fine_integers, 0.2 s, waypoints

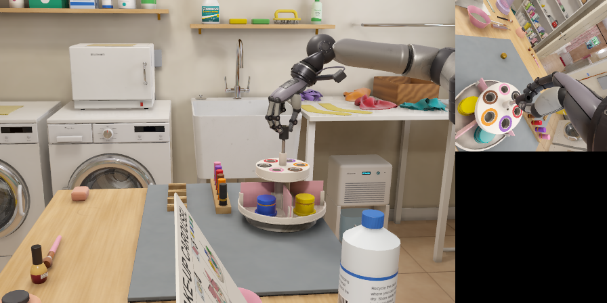R 277 -505 237, 1 0 -100, 100 0 1, 16, tips 13 24 104, 20 52 105, 5 53 105, -9 36 47. Base. Camera 835 512 486, -37 -89 -26, -93 38 1
27719,-50502,23746,22230,22165,89,1557,1270,2440,10410,2009,5242,10532,487,5272,10519,-866,3605,4720,0,0,0

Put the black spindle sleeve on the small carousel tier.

27699,-50531,22987,22241,22161,74,128,1354,3449,10121,1927,4754,10399,469,4737,10306,-862,3511,4832,27,64,-2
